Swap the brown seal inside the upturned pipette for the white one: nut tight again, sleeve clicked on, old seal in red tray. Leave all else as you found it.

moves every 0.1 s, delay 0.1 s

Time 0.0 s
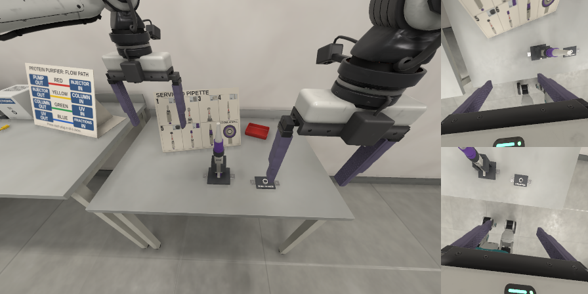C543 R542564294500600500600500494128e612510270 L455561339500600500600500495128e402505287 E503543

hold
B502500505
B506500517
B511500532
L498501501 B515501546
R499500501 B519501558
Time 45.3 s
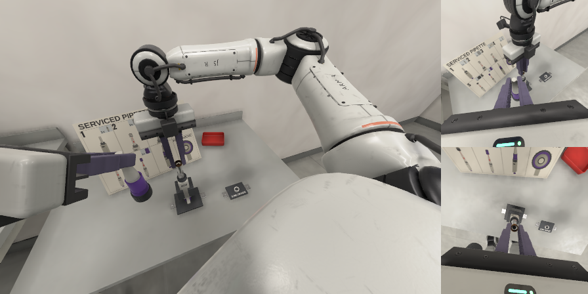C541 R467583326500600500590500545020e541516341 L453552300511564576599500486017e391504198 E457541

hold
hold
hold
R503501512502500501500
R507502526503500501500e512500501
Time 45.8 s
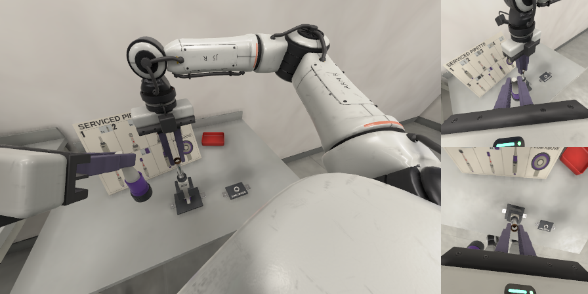C541 R467581327500600500589500545020e540515340 L453552300511564576599500486017e391504198 E457541

R510505539503500502500e517504502
R511508547505500502500e519509503
R512514550506500502500e519509502
R512518550507500503500
R512521549507501503500
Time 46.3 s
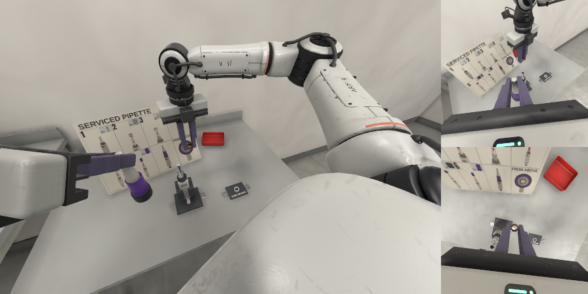C541 R472586351496600508589500545020e549518341 L453552300511564576599499486017e391504198 E457541

R511523548507501503500
R511524548507500503500
R511525547506500503500
R511525546506500503500 L500500500
R511525547507500503500
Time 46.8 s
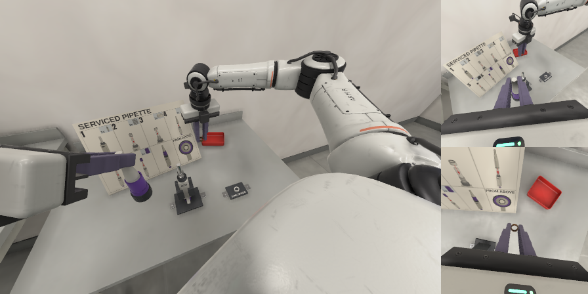C541 R479600377491598519590500544020e556526343 L453552300511564576599500486017e391504198 E457541

R510525547507500504500
R510525546506500504500
R510525546506500503500e497510501
R510524547507500503500
R510524547507500503500
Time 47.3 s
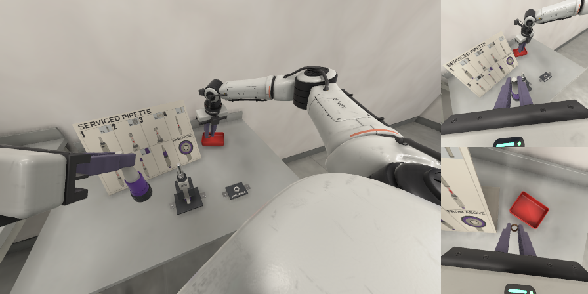C541 R485614403485594530590500544020e557534343 L453552300511564576599500486017e391504198 E457541

R509523544506500503500
R507518535505500503500
R504512524504500502500
R501506512
hold
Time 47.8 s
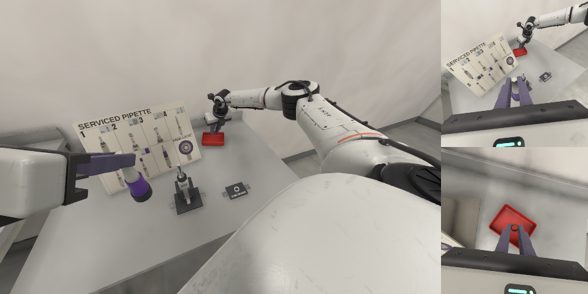C541 R489624422482591537590500545020e551541344 L453552300511564576599500486017e391504198 E457541

hold
hold
R500507501
R499514502
R498518502
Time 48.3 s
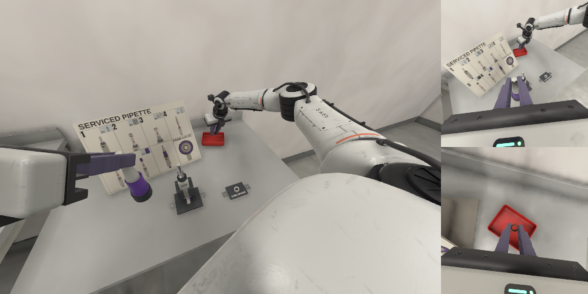C541 R489626422482591538590500544020e550543344 L453552300511564576599500486017e391504198 E457541

R498518502
R498517502
R499515502501500501518
R499508501
R500502501500500500500
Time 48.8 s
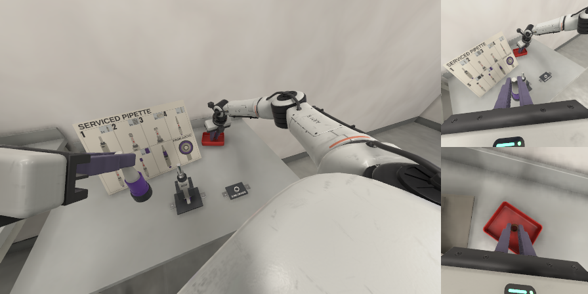C541 R488635423481591538590500544022e546548344 L453552300511564576599500486017e391504198 E457541

hold
hold
hold
R501489498
R503477495
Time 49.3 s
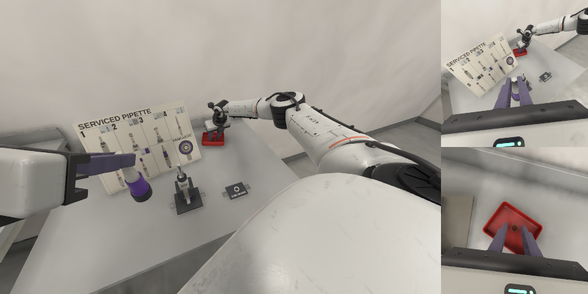C541 R488635423481591538589500545038e546548343 L453552300511564576599500486017e391504198 E457541

R507474483498500499500
R510478468496500498500
R514488458494500497500
R516498452493500497500e529488495 Le500500500
R516503449492500497500
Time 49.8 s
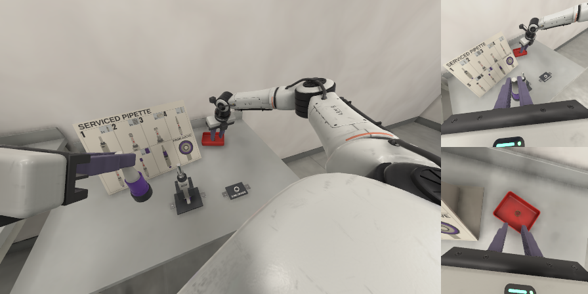C541 R493624408484593533590500544038e560540343 L453552300511564576599499486017e391504198 E457541

R516503448492500496500
R516503448492500496500
R516502449493500496500
R517502449492500496500
R517502449492500497500
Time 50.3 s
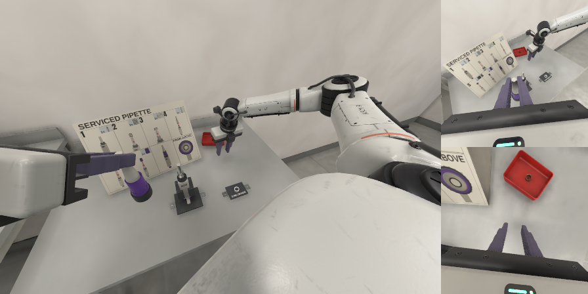C541 R502625380490597521590499544038e574537339 L453552300511564576599499486017e391504198 E457541

R516502449492500497500
R516502449492500496500
R516502448492500496500e512498492
R516503449492500496500
R515505452492500496500
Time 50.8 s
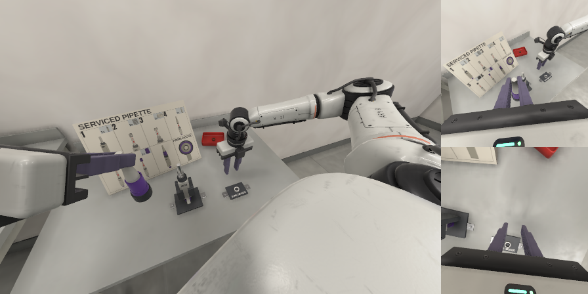C541 R511626352496600508590500544038e584537335 L453552300511564576599500486017e391504198 E457541

R514507458493500497500
R508512474496500498500
R504516489498500499500
R501511497
R500504500
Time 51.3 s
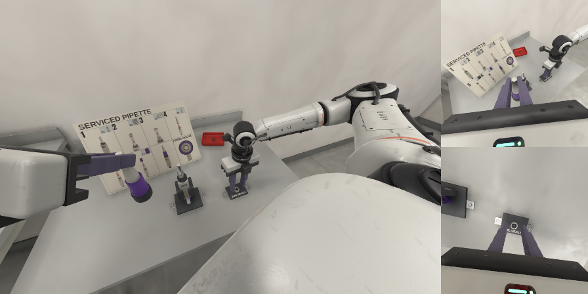C541 R516632337500600500590500544038e587539333 L453552300511564576599500486017e391504198 E457541

hold
hold
R500504500
R499508500
R499510499
R500508499
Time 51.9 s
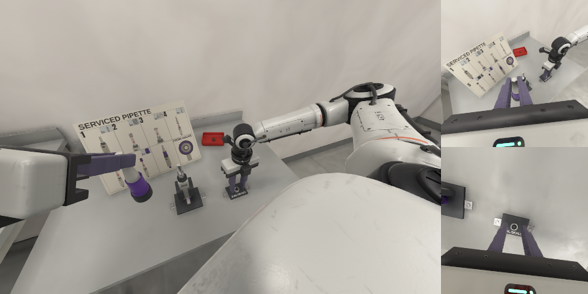C541 R516634338500600500590500544038e586540333 L453552300511564576599500486017e391504198 E457541

R500504500
hold
hold
R500500500500500500479
hold
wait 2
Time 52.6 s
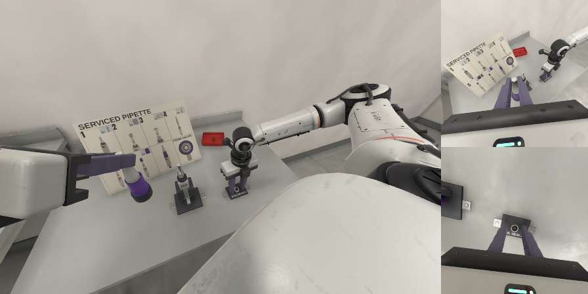C541 R516636337500600500590500544038e585540334 L453552300511564576599500486017e391504198 E457541

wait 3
R500500500500500500496
hold
hold
R500490500
R499479500
R494472498
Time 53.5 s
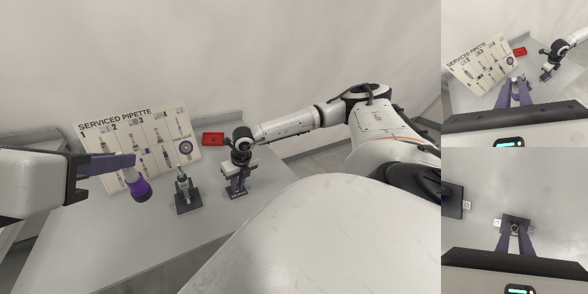C541 R516635337500600500590500544020e586540333 L453552300511564576599500486017e391504198 E457541

R487469497
R478466495e485488508
R471464493
R468462493
R467463493
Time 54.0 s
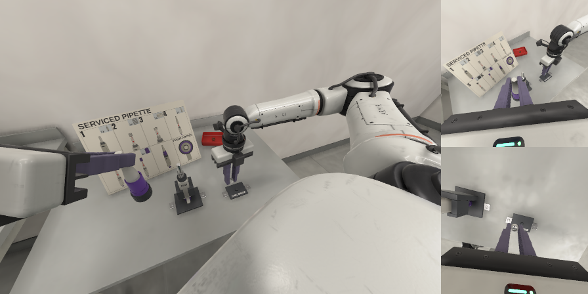C541 R507616335500600501590500544020e581534336 L453552300511564576599500486017e391504198 E457541

R468463493
R468463493
R467463493
R466463493e466477503
R465465493
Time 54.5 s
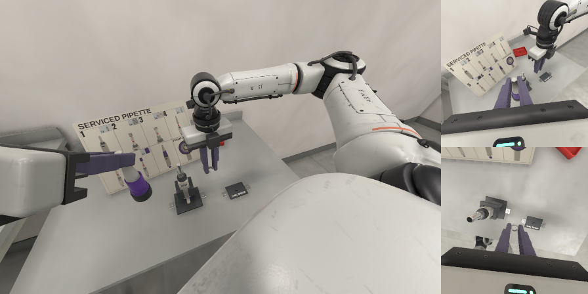C541 R489595331500600500590500544020e563525341 L453552300511564576599500486017e391504198 E457541

R465467492
R465475492
R467485493
R477499495
R489508497
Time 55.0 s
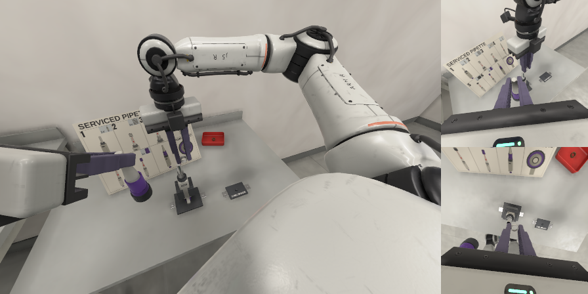C541 R470580327501600500590499544020e543516341 L453552300511564576599500486017e391504198 E457541

R496507500
hold
hold
hold
R501503500
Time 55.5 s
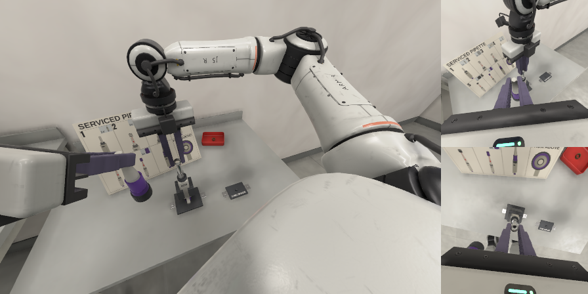C541 R466582326500600500590500544020e540516341 L453552300511564576599500486017e391504198 E457541

R501505500
R501506500
R500507500
R500507500
R500507500
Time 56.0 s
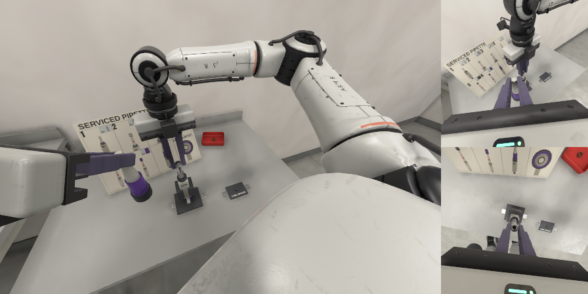C541 R467585326500600500590500544020e540518341 L453552300511564576599500486017e391504198 E457541

R500510500
R500514500
R500514500e500503501
R500512500e501502501
R500507500e499500500
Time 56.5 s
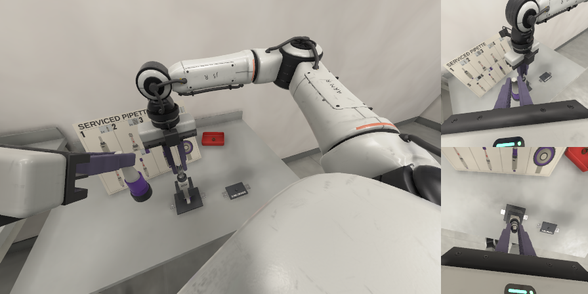C541 R467592326500600500590500544020e540520341 L453552300511564576599500486017e391504198 E457541

Re500501500
hold
hold
R500501500500500500518
hold
hold
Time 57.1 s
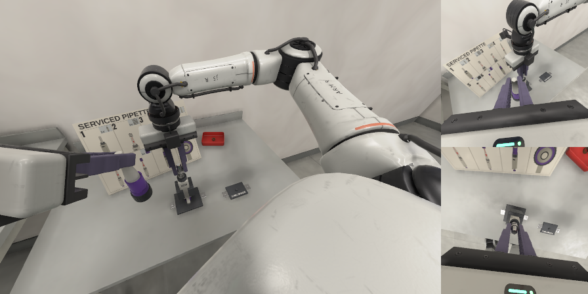C541 R467593326500600500590500544020e540520342 L453552300511564576599500486017e391504198 E457541

hold
hold
R500499499
R500498499500499500500
R500490500500495500500
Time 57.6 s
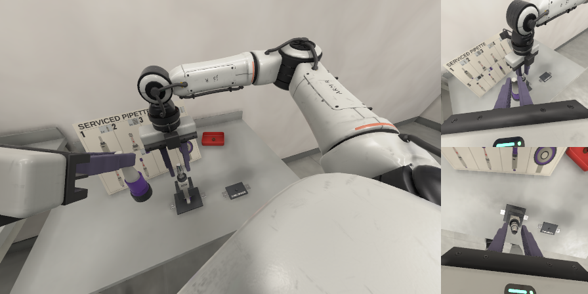C541 R467593326500600500590500544038e540520342 L453552300511564576599500486017e391504198 E457541

R500481501500490500500
R501475502500486500500
R503474502500484500503
R507477504500484500500
R509480506500484500505
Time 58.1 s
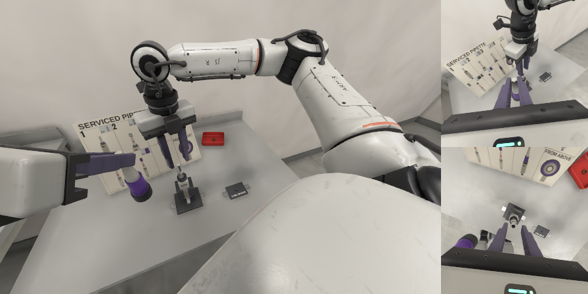C541 R468582327500600500577500564038e541517341 L453552300511564576599500486017e391504198 E457541

R512484508500483500500
R514486509500483500503 L501500502
R515486510500484499500e513496499 L505500510500501501500e504496510
R515486510500484499503e513495499 L510501519500503501500e507495519
R514486510500484500500 L516501531500504500500e510498530
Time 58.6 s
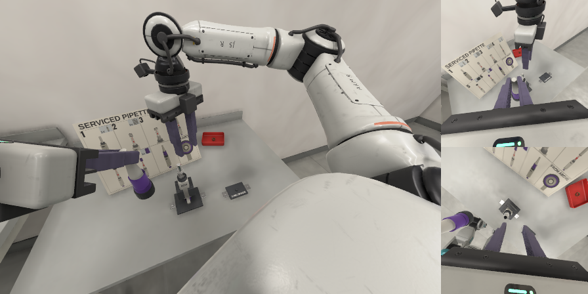C541 R475573332500600500553500585049e548516341 L454552303512565575599500484017e392503200 E457541

R515486511500483500503 L520501539501505499500e513502537
R515486511500483500500 L522502542501505500500e516503539
R514487510500484499500 L521501540501505500500e517503537
R513488509500486499500 L517501532501504500500
R511490507500488500500 L511501521
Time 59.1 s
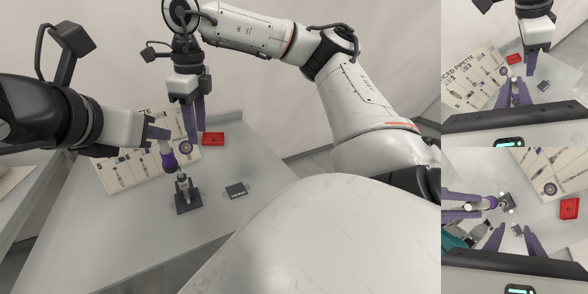C541 R483565337500600500524500597052e555516340 L465553324519565574597500475017e399504219 E457541

R507494504500493500500 L505500510500501499500
R502498501501498500503 L502499503
hold
hold
hold
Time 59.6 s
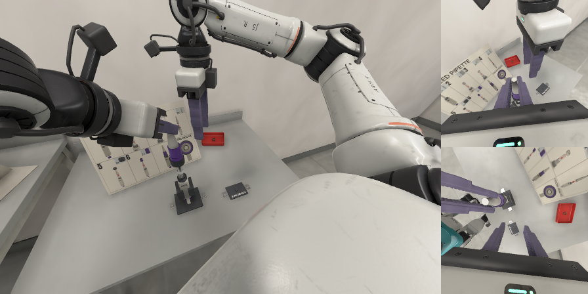C541 R485563339500600500515500599052e558516340 L467553328520564574596500474017e402505225 E457541

hold
hold
hold
L499509500
L499518501
L500522501
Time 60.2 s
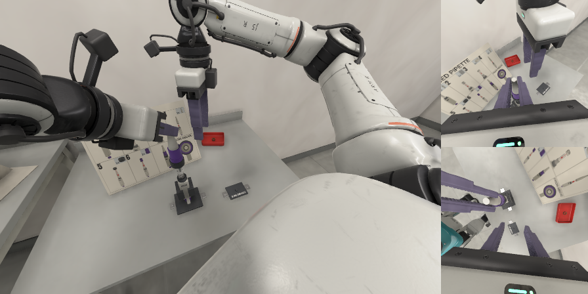C541 R485563339500600500515500599055e558516340 L467556328520564574597500474017e402505225 E457541

L501522500
L500519499
L500515500
L500512500
L500512500
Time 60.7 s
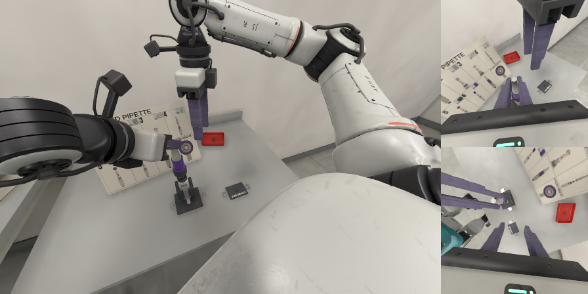C541 R485563339500600500515500599055e558516340 L467566329520564574596500474017e401511227 E457541

L500511500
L500510500
L501510500
L500510500
L500506500
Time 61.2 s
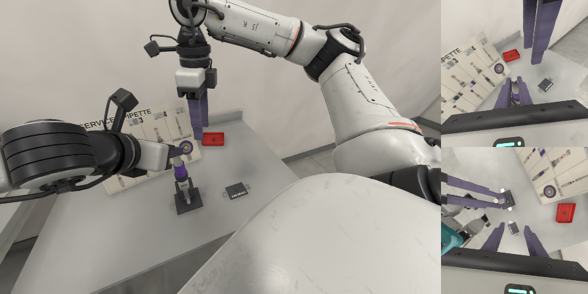C541 R485563339500600500515500599055e558516340 L467572329520564574596499474017e400514228 E457541

hold
hold
L500500500500500501523
hold
hold
hold
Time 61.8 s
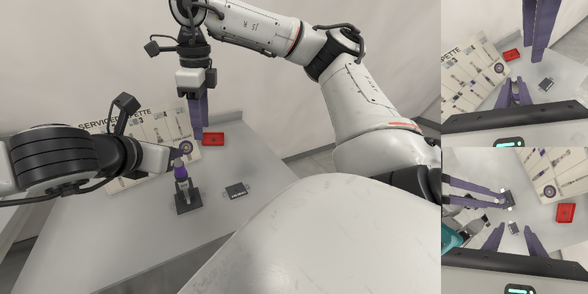C541 R485563339500600500515500599055e558516340 L467573329520564574596500474018e400515229 E457541

hold
hold
R495500497 L499497495
R487500492 L496490488
R477499485500499500500 L493490478500500500508
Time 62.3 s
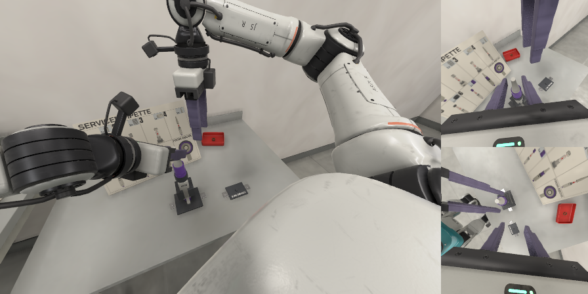C541 R484563338500600500515500599055e557516340 L467572327520565574596500474040e400515228 E457541

R468499478 L490499468e486496475
R466506477500499500500 L489514466500500500521e484506476
R469518479500498500500 L491529470e483519482
R479531486 L494533478500500500526e487522489
R491540494499498500500 L496525485e491519493
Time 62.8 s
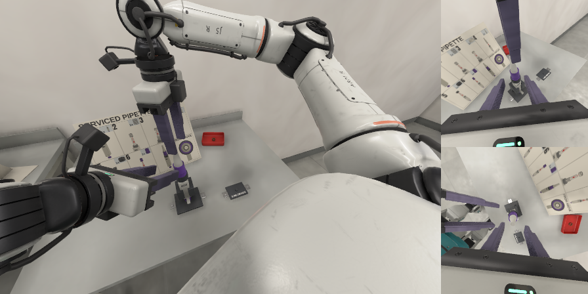C541 R468568327500600500512499599055e541513340 L462579311520564574596500474065e392517217 E457541

R499544499 L498515490e494513495
R500543500500499501500 Le498504498
R500538500500499501500
R500531500
R500526500
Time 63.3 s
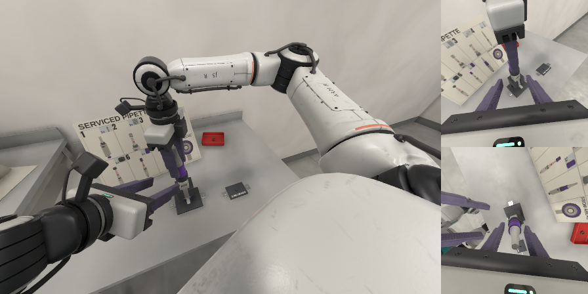C541 R466591326500600500510500599055e540523342 L461584308520564574596501474066e389522214 E457541

R500522500e500506501 L500500500
R500514501
R500505500
hold
R500500500
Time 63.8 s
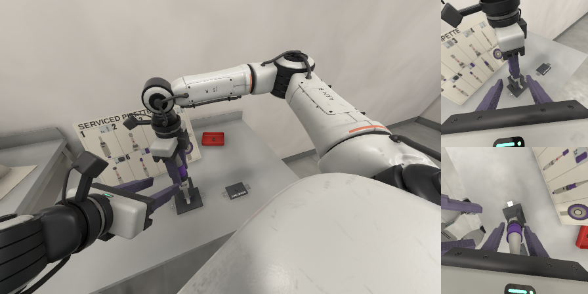C541 R466599326500600500510500599055e539526343 L461584308520564574596501474066e389522214 E457541

hold
R500500500500500500460
R500500500500500500460
R500500500500500500460
hold
hold
R500500500500500500460
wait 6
R500500500500523500500
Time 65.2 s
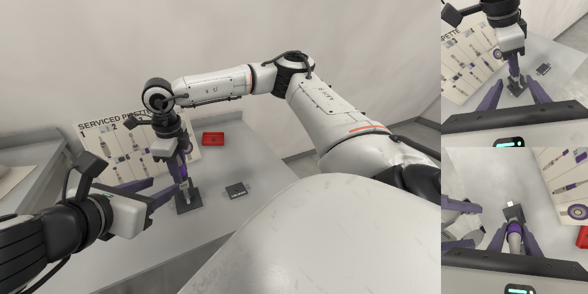C541 R466599326500600500510500599041e540526343 L461584308520564574596501474066e389522215 E457541

R500500500500546500500
R500500500500554500500
R500500500500554500500e500494499
R500500500500554500500
R500500500500554500500
